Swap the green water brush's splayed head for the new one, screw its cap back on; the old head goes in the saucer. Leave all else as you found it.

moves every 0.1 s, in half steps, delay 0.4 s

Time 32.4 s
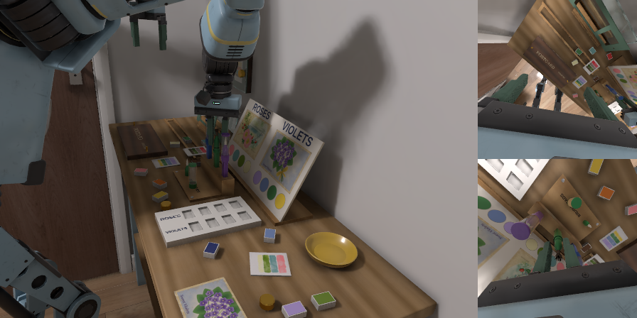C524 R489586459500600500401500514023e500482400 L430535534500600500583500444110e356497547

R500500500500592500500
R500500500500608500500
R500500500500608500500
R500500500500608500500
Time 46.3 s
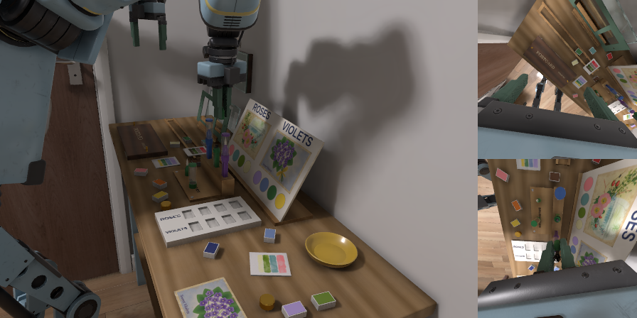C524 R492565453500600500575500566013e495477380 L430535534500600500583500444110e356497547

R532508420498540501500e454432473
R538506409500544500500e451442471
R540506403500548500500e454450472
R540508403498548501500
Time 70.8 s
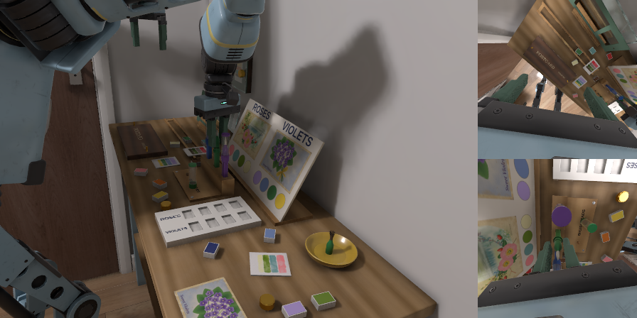C524 R489586459500600500423500436023e501484399 L430535534500600500583500444110e356497547

R500500500500396500500
R500500500500398500500
R500500500500398500500e502508495
R500500500500396500500
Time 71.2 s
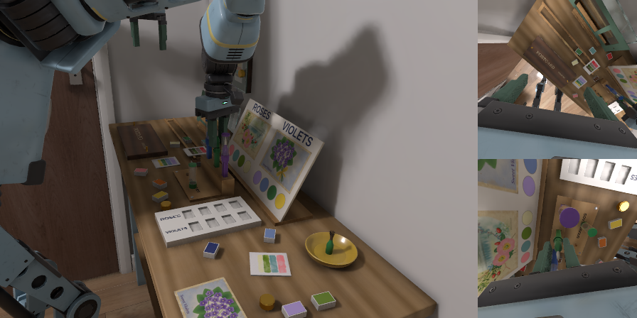C524 R489586459500600500440500420023e501484399 L430535534500600500583500444110e356497547

R500502500500396500500
R499502498500396500500
R500500500500396500500
R500500500500396500500
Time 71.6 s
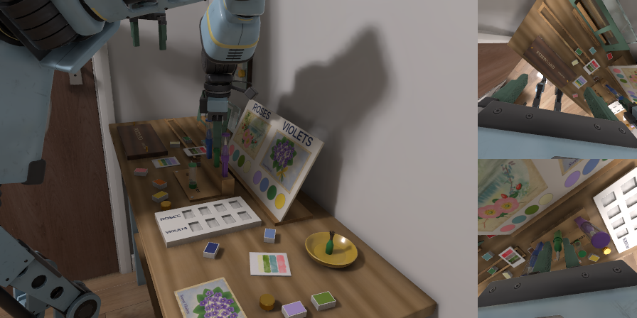C524 R489586459500600500513500401023e501484398 L430535534500600500583500444110e356497547

R500500500500396500500
R500500500500396500500
R500500500500396500500
R500500500500396500500
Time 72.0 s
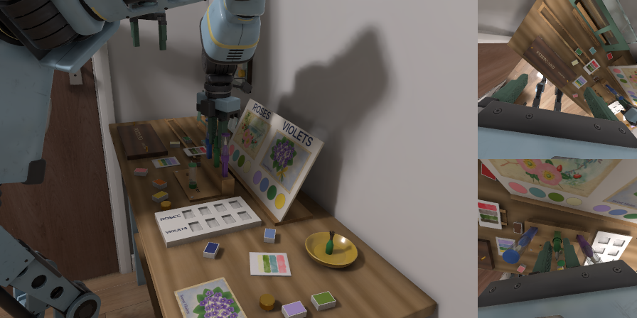C524 R489586459500600500580500440023e501484398 L430535534500600500583500444110e356497547

R500498500500396500500
R500500500500398500500
R500500500502396499500
R500500500502394499500e501506493
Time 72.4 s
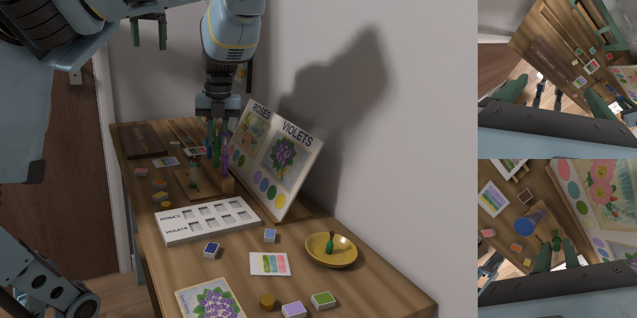C524 R489586459499600500599501515023e501484399 L430535534500600500583500444110e356496547

R500500500499396498500
R500500500499398498500
R500500500500398500500
R500500500500396500500
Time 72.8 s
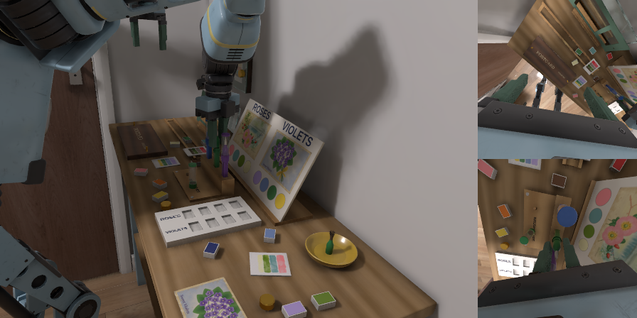C524 R489586459499600500559500581023e501484399 L430535534500600500583500444110e356496547

R500500500500396500500
R500500500500396500500
R500500500500396500500
R500500500500398500500
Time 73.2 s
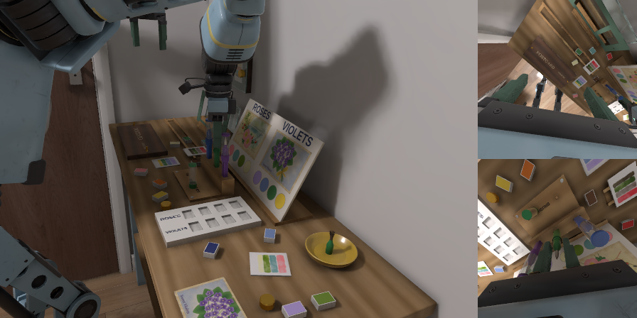C524 R489586459500600500485500599023e501484399 L430535534500600500583500444110e356497547

R500500500500398500500
R500500500500404500500e502508495
R500500500500440500500
R500500500500480500500
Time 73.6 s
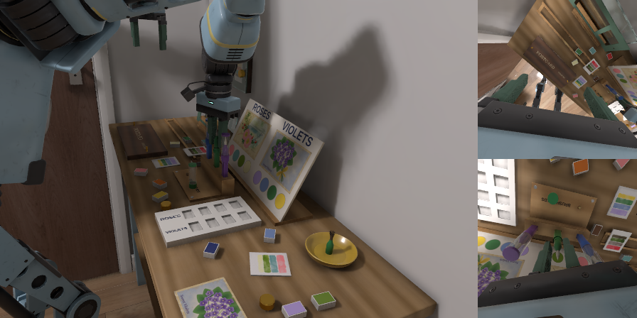C524 R489586459500600500419500558023e501484399 L430535534500600500583500444110e356497547

hold
R500500500500500500477
hold
hold
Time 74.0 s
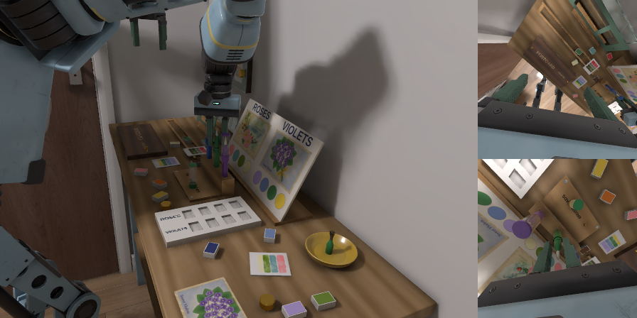C524 R489586459500600500400500507023e501485398 L430535534500600500583500444110e356496547

hold
hold
hold
R500500500500544500500
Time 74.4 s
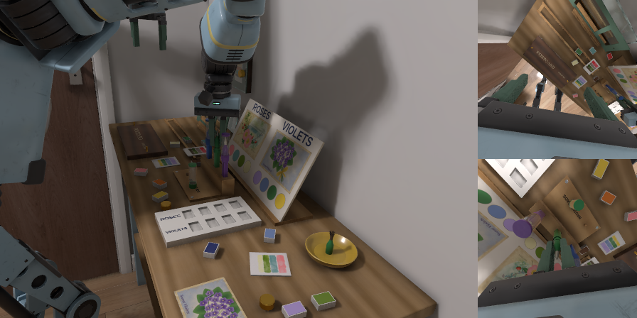C524 R489586459500600500400500506013e501485398 L430535534500600500583500444110e356497547

R500500500500588500500
R500500500500602500500
R500500500500602500500
R500500500500602500500
R500500500500604500500
R501500502500604500500
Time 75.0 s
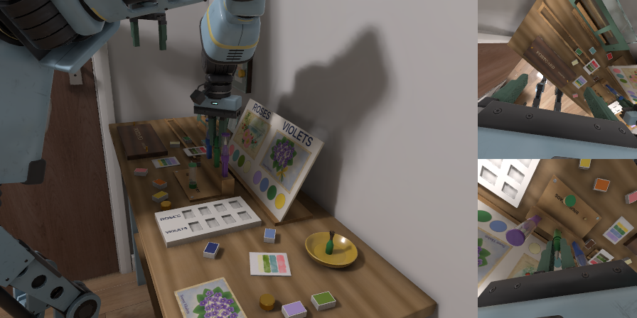C524 R489586459500600500408500538013e501485398 L430535534500600500583500444110e356497547

R501500502500604500500
R501500502502604499500e501504493
R501500502502604499500
R500500500500604500500
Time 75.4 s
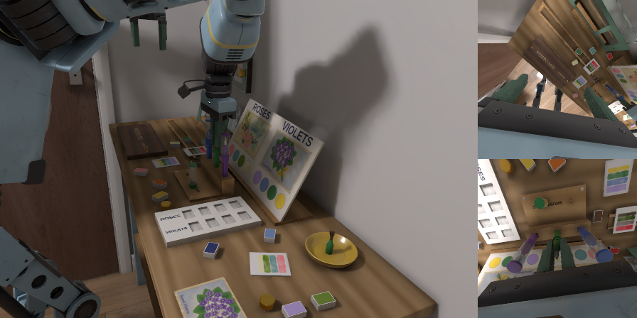C524 R489586459500600499462500592013e501484399 L430535534500600500583500444110e356497547

R500500500500604500500
R501500502500604500500
R501500502500604500500
R500500500502602499500
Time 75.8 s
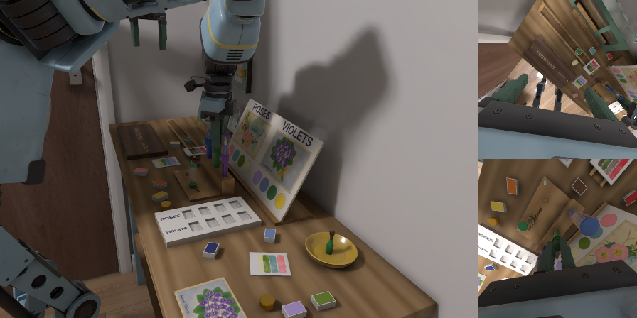C524 R489586459500600500539500592013e501485398 L430535534500600500583500444110e356496547

R503500501502604499500
R503500501500604500500e501506497
R501500502500604500500
R501502502501604497500
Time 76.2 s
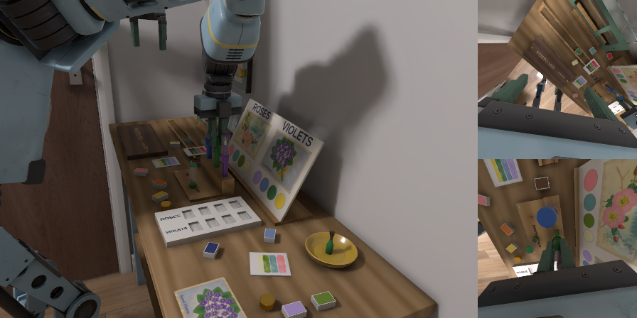C524 R489586459499600499593501538013e501484399 L430535534500600500583500444110e356496547

R502500499501604497500
R502500499500604500500
R503500501500604500500
R501500502500604500500
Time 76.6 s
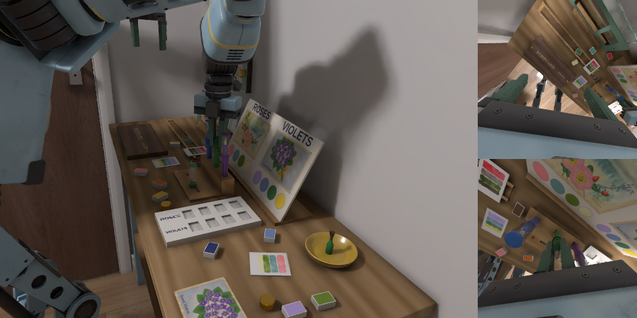C524 R489586459499600500595501470013e501485399 L430536534500600500583500444110e356497547

R501502502502602499500e501506497
R500502500502602499500
R502500499500602500500
R502500499500604500500
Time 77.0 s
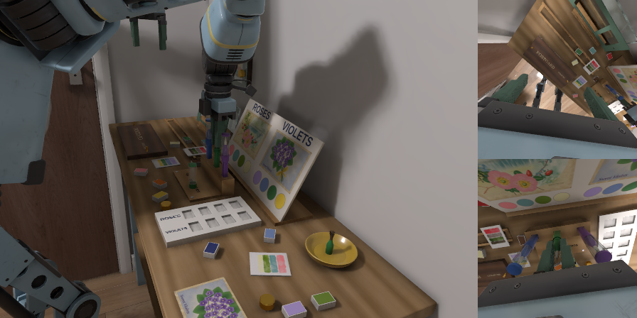C524 R489586459500600500536500407013e501484399 L430535534500600500583500444110e356497547

R501500502500596500510
R501500502499560498500
R500500500499520498500
hold
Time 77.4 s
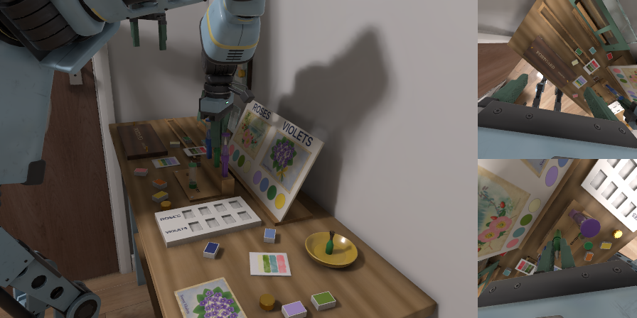C524 R489586459500600500460500408013e501485398 L430535534500600500583500444110e356497547

R500500500502500499500
hold
hold
hold
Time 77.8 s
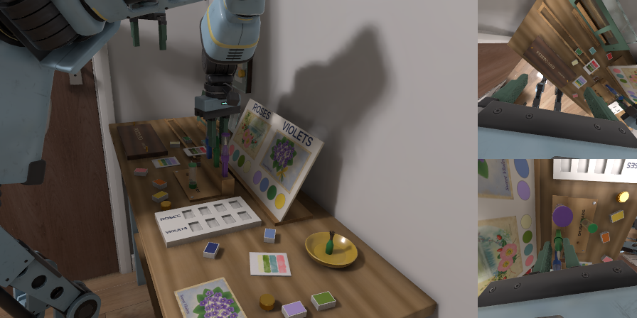C524 R489586459500600499423500436023e501484399 L430535534500600500583500444110e356497547

R500500500500456500500
R500500500500412500500
R500500500500398500500e501504497
R500500500500398500500
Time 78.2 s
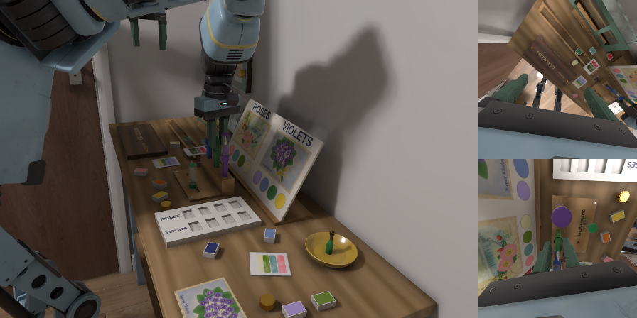C524 R489587459500600500423500436023e501484399 L430535534500600500583500444110e356497547

R500502500500396500500
R499502498499398498500
R500500500499396498500
R500498500500398500500
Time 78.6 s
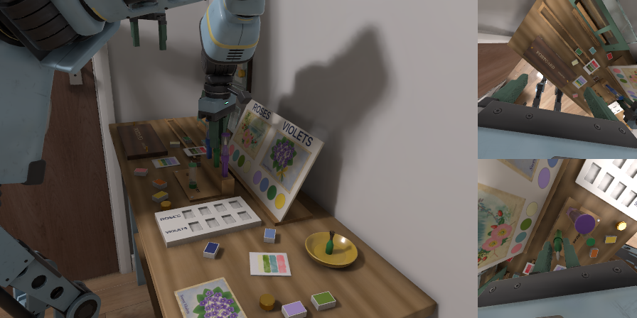C524 R489586459500600500465500406023e501484398 L430535534500600500583500444110e356497547

R500500500500396500500e501506497
R500500500500396500500
R500500500500396500500
R500500500500396500500
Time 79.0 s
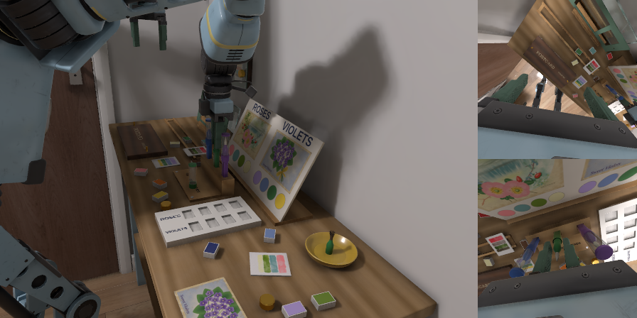C524 R489587459500600500542500409023e501484399 L430536534500600500583500444110e356497547

R500500500499396498500
R500500500499398498500
R500500500500398500500
R500500500500396500500
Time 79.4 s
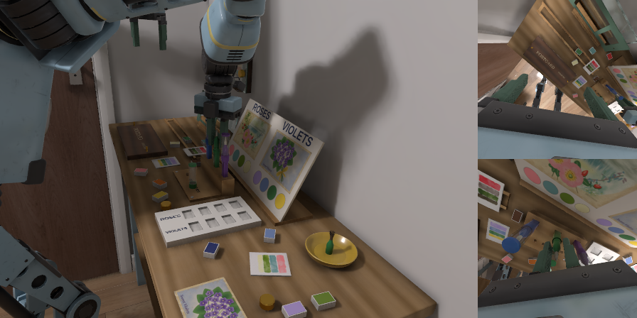C524 R489587459500600501594500466023e501485398 L430535534500600500583500444110e356496547

R500500500500398500500e501504497
R500500500500396500500
R500500500500396500500
R500498500500398500500
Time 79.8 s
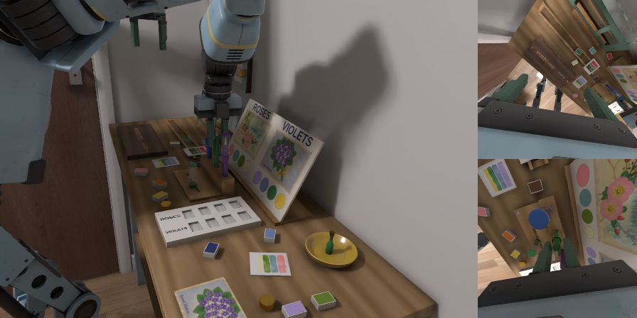C524 R489587459500600500590500543023e501484399 L430535534500600500583500444110e356496547

R500500500499398498500
R500500500499398498500
R500500500500398500500
R500500500501396502500
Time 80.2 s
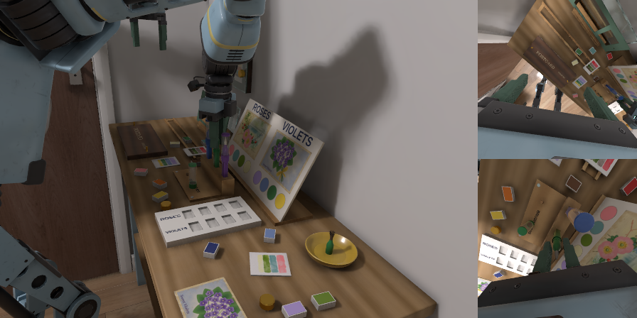C524 R489587459500600500533500595023e501484399 L430535534500600500583500444110e356497547

R500500500500396500500
R500500500502398499500e501506493
R500500500500398500500
R500500500500404500500
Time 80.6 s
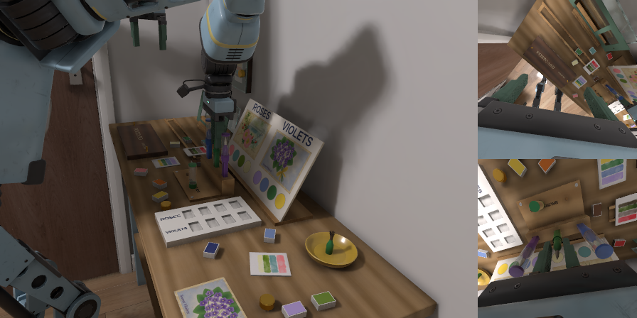C524 R489586459500600499466501594023e501484399 L430535534500600500583500444110e356497547

R501500502500440500500
R500502500500478500500
hold
R500500500500500500477
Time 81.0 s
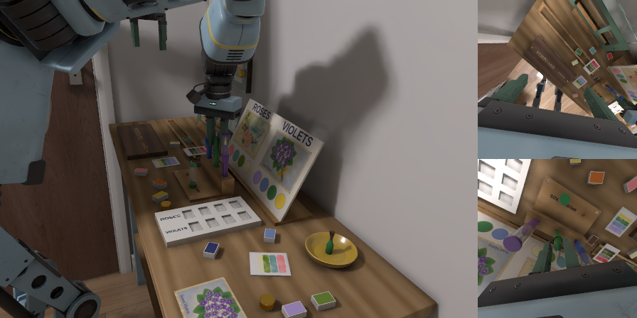C524 R489587459500600500409500542023e501485399 L430536534500600500583500444110e356497547

hold
hold
hold
hold
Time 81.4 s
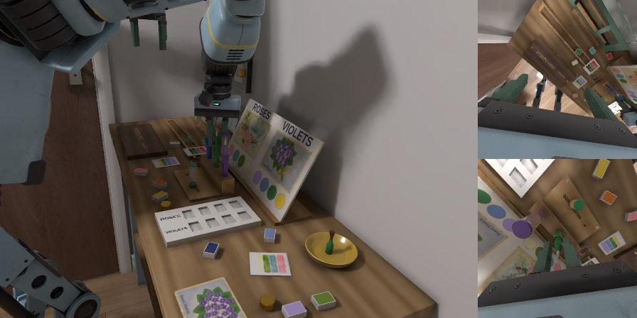C524 R489587459500600500400500506023e501484399 L430535534500600500583500444110e356497547

hold
R500500500500544500500
R500500500500586500500
R500500500500600500500
R500500500500602500500
R500500500500602500500e501504497
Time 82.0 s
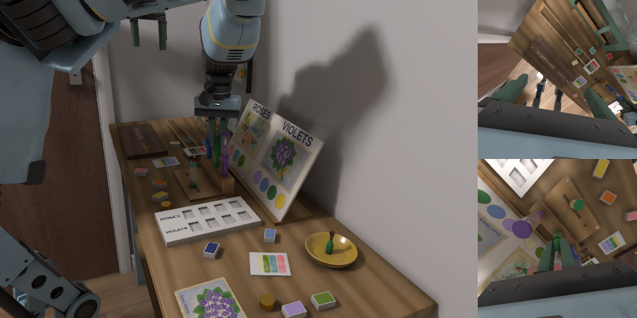C524 R489587459500600500400500506013e501484399 L430535534500600500583500444110e356497547

R500500500500602500500
R500500500500602500500
R500500500500602500500
R501500502502602499500
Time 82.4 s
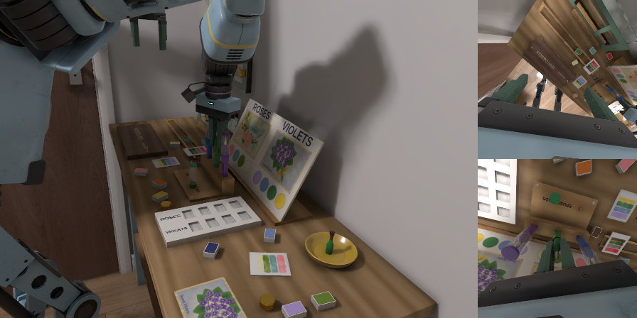C524 R489587459500600500428500570013e501484399 L430535534500600500583500444110e356497547

R501500502502602499500
R501500502500600500500
R501500502500602500500e502506495
R500500500500602500500
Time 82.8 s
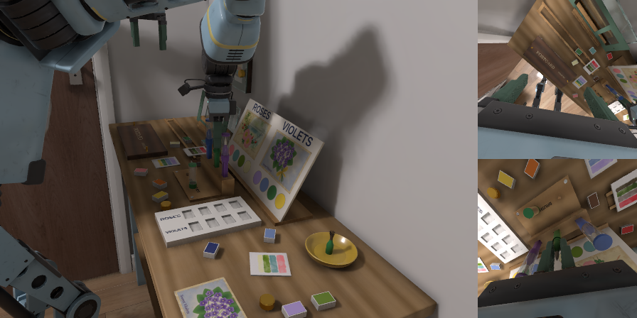C524 R489587459500600499498501600013e501484399 L430535534500600500583500444110e356497547

R502500499502602499500
R503500501502602499500
R501500502500602500500
R501500502500602500500
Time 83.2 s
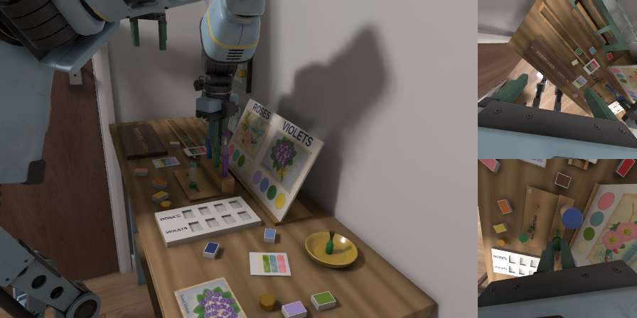C524 R489587459500600499569501573013e501485399 L430535534500600500583500444110e356497547

R503500501502602499500
R503500501502602499500
R502500499500600500500
R500500500499602498500
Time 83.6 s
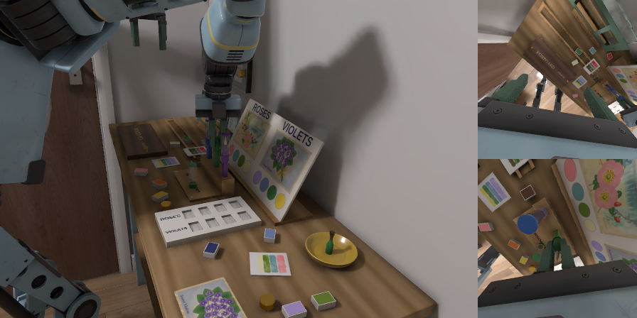C524 R489587459499600500600501504013e501485399 L430535534500600500583500444110e356497547

R501500502499602498500e502504495
R501500502500602500500
R502500499502602499500
R502500499502600499500
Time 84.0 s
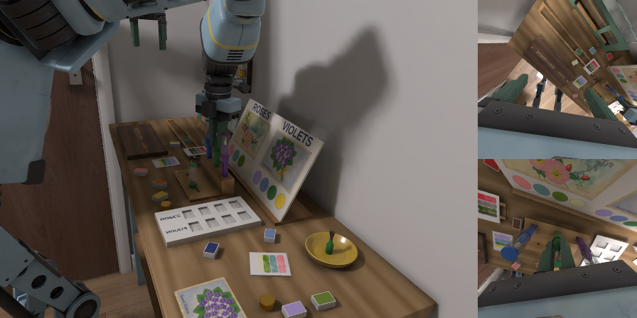C524 R489587459499600500574501433013e501484399 L430535534500600500583500444110e356497547

R503500501500598500500
R503500501499582498500
R503500501499560498500
R501500502500534500500
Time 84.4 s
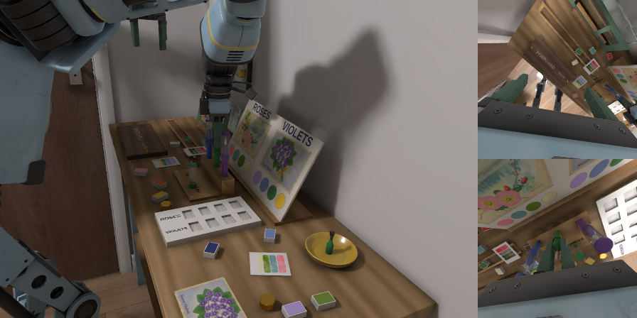C524 R489587459500600500505500400013e501485398 L430535534500600500583500444110e356497547

hold
hold
R501500502502502499519
hold
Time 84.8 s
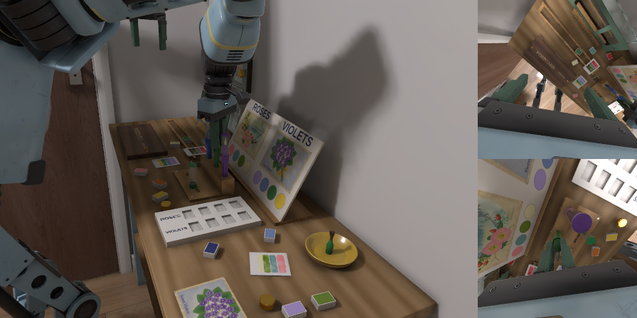C524 R489587459500600499447500415013e501485399 L430535534500600500583500444110e356497547

hold
hold
R498498501500494500508
R498486501500474500500
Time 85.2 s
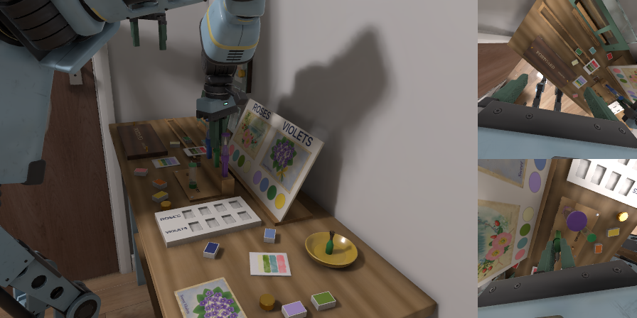C524 R489587459500600500443500418014e501485399 L430535534500600500583500444110e356497547

R500468500500452500500
R499442498500442500500
R496426495500440500500
R478436479500440500500
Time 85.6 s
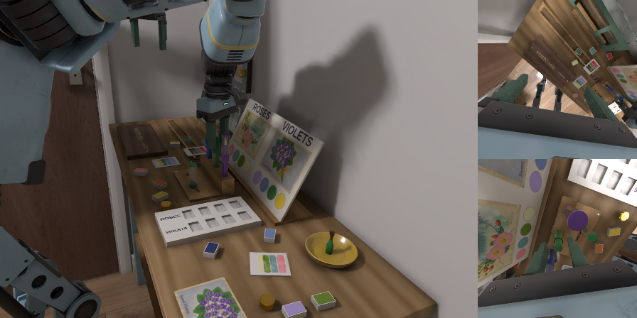C524 R489587459501600500444500417040e501485399 L430535534500600500583500444110e356497547

R457460459500440500500
R444494448500440500500e495522450
R442526448499442498500e501532465
R458552461497454499500
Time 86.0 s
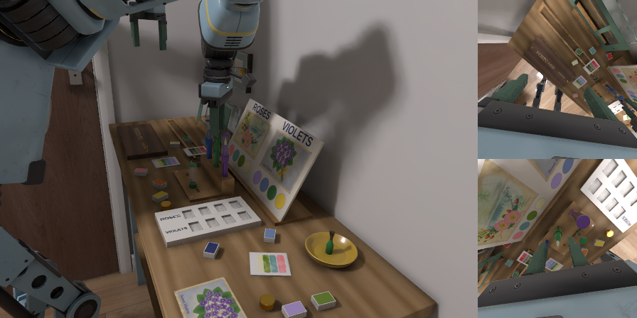C524 R489575459500600501481501402040e499481393 L430535534500600500583500444110e356497547

R476566478498468501500
R490564491500484500500
R497554497
R500536500
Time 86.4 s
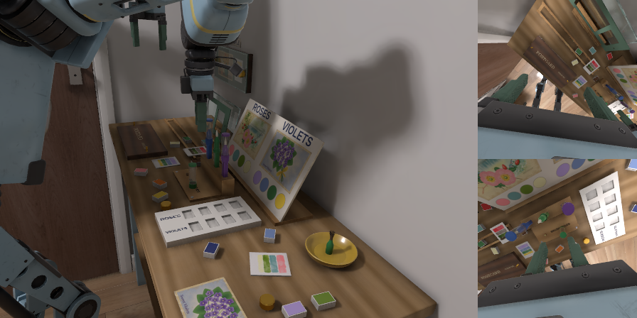C524 R478573449501600501526501403040e498484382 L430535534500600500583500444110e356497547

R501522502
hold
R500502500
hold
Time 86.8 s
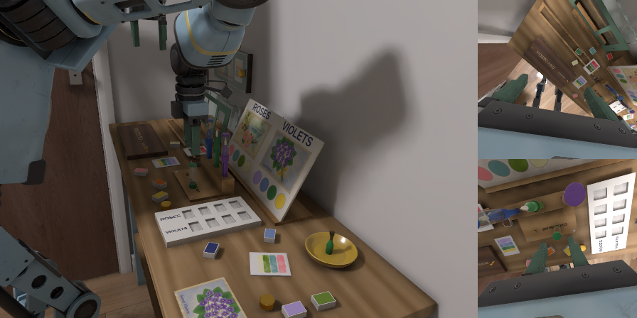C524 R474586445501600500540500409040e500488387 L430535534500600500583500444110e356497547

hold
hold
R501514502500500500496
R501530502
R500548500
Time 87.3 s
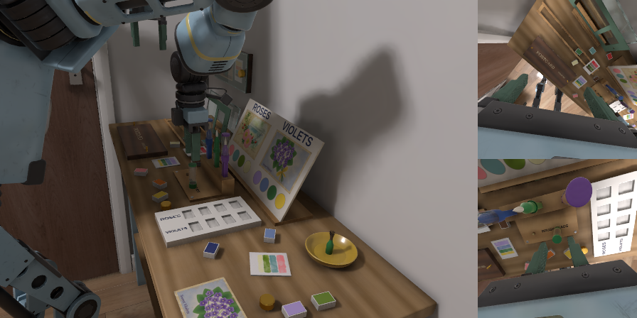C524 R474589446501600501540500408040e501489389 L430535534500600500583500444110e356497547

R500556500501500502500
R501552502
R501540502
R500528500
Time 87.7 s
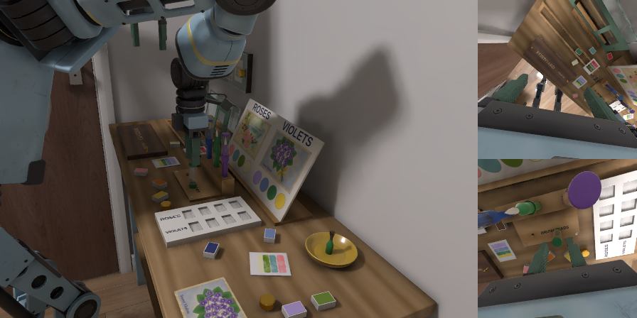C524 R475594446501600500540500408036e502490391 L430535534500600500583500444110e356497547

R500516500
R500506500
hold
hold
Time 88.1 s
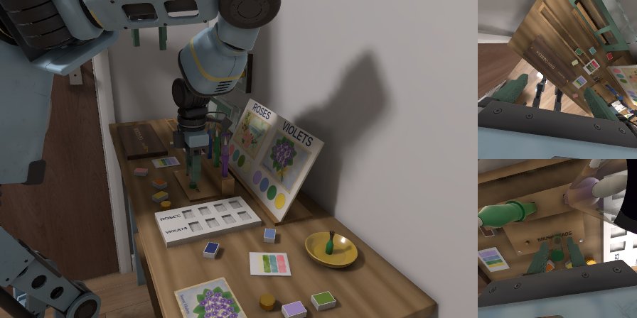C524 R475604446500600500540500408036e503494398 L430535534500600500583500444110e356497547

R500500500500500500477
hold
hold
hold
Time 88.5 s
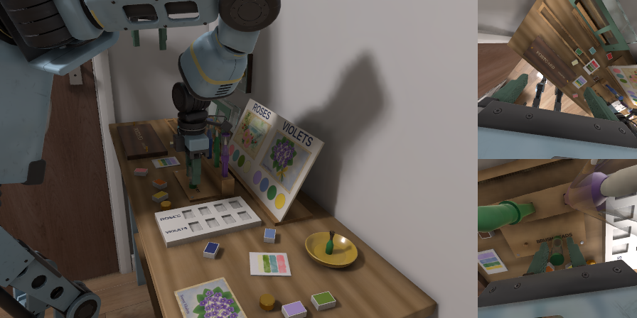C524 R475606446500600501540501409036e503496399 L430535534500600500583500444110e356497547

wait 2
R500490500500500500490
R498474501
R497454499
R501436497498498501500
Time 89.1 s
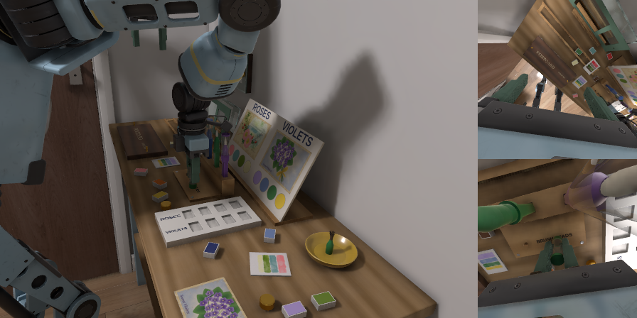C524 R475606446500600501540501409020e503496399 L430535534500600500583500444110e356497547

R500422500498484501500
R500418500499466498500e486468452
R500426500499438498500
R500436500500412500500
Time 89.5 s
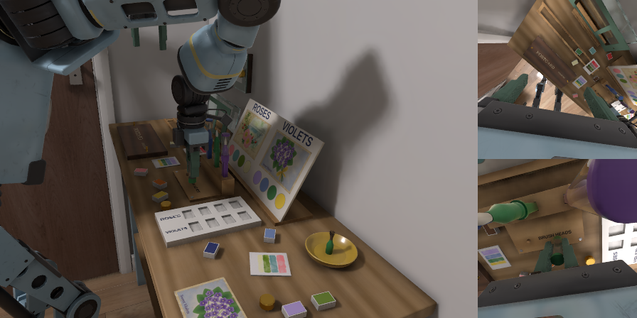C524 R474600446500600501540501408019e503493396 L430535534500600500583500444110e356497547

R500442500498402501500
R503442503497400499500
R510446509499402498500
R517450515500404500500
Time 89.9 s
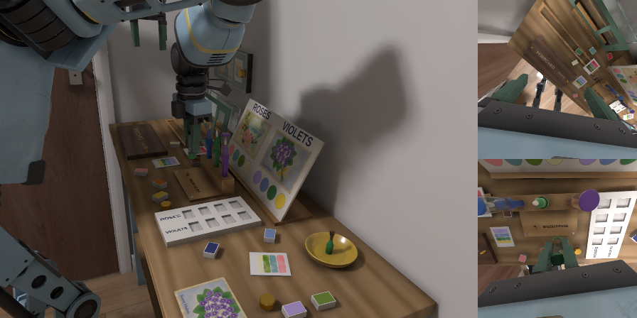C524 R475583446500600501564500423019e500486386 L430536534500600499583500444110e356497547

R526460522500404500500e497492497
R534470529500402500500e500492511
R537482532500402500500e502490521
R538492534499402498500e505494528
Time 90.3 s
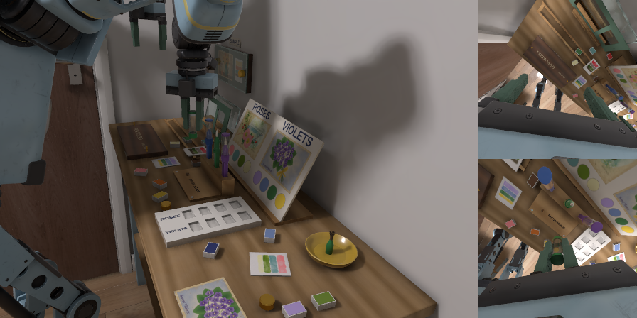C524 R475571446500600500597500478019e497480381 L430535534500600500583500444110e356497547

R533500532499400498500
R528510525500396500500
R520518518502396499500
R513522510502394499500
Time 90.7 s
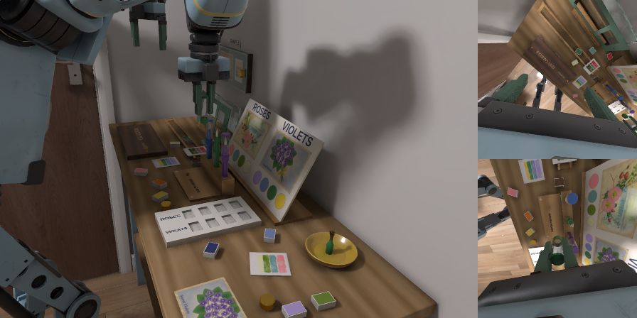C524 R482563453499600500582501557019e496478383 L430535534500600500583500444110e356497547

R506520504500394500500
R501514502500396500500
R501508502502410499500
R500504500502452499500
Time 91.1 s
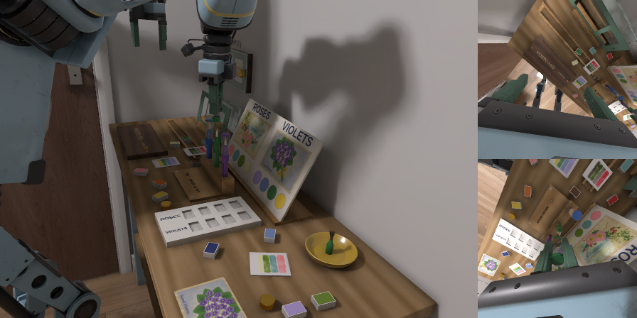C524 R488565458500600500519500598019e498478388 L430536534500600500583500444110e356497547

R499502498500486500500
R500500500
hold
hold
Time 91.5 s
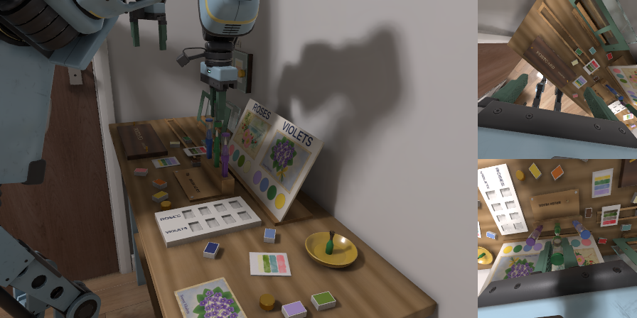C524 R489568459500600500446500584019e499480390 L430535534500600500583500444110e356497547

hold
R499508498
R499518498
R499532498
